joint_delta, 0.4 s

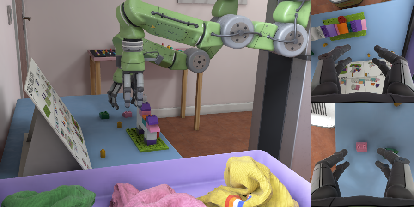R joints 5 -1 30 82 122 146 106, 489 -232 49, 0 0 -100, 98 19 0, 70, tips 18 -43 147, 18 44 147, -18 43 147, -18 -43 146. L joints -10 4 82 20 131 134 39, 558 106 167, -1 -1 -100, 22 98 -1, 55, tips 18 35 146, 18 -35 147, -18 -36 146, -18 35 146. Torso joints 654. Base. Camera 849 1069 460, -34 -90 -29, -94 35 3

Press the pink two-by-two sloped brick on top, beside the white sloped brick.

R502498508499493510490499t500500500i500500500r500500500 L547556455467519458123501t500500500i500500500m500500500r500500500 T494 B500500500
